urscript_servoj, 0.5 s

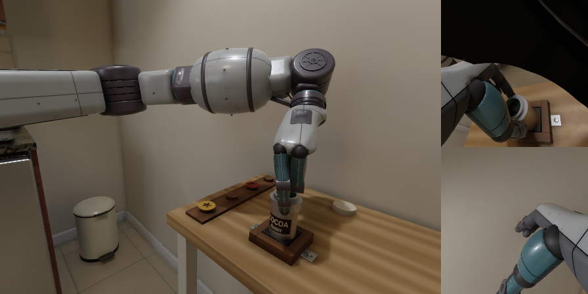R joints 82 31 2 136 20 -88 120, 708 -295 1298, 82 55 13, 57 -82 -11, 119, tips 21 -14 152, 30 130 154, 6 130 155. L joints 130 18 -87 81 132 -97 -92, 671 -77 958, -1 -2 -100, 93 36 -2, 33, tips 23 -21 153, 22 -93 154, 9 -56 79. Torso joints 290. Base. Camera 312 -223 1139, 73 64 -24, 66 -75 3
servoj([1.4388, 0.5329, 0.0389, 2.3706, 0.3451, -1.5327, 2.0873]) # right
rq_move(0) # right
set_thumb([0.021, -0.014, 0.152]) # right
set_index([0.030, 0.130, 0.154]) # right
set_middle([0.006, 0.130, 0.155]) # right
servoj([2.2733, 0.3183, -1.5154, 1.4200, 2.3057, -1.6870, -1.6004]) # left
rq_move(185) # left
set_thumb([0.023, -0.021, 0.153]) # left
set_index([0.022, -0.093, 0.154]) # left
set_middle([0.009, -0.056, 0.079]) # left
set_torso([0.290])
set_base([0.000, 0.000, 0.0000])

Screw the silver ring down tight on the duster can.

servoj([1.4399, 0.5329, 0.0384, 2.3702, 0.3458, -1.5328, 2.0870]) # right
servoj([2.2720, 0.2391, -1.5162, 1.3599, 2.2726, -1.8792, -1.8444]) # left
rq_move(216) # left
set_thumb([0.023, -0.041, 0.150]) # left
set_index([0.025, -0.074, 0.151]) # left
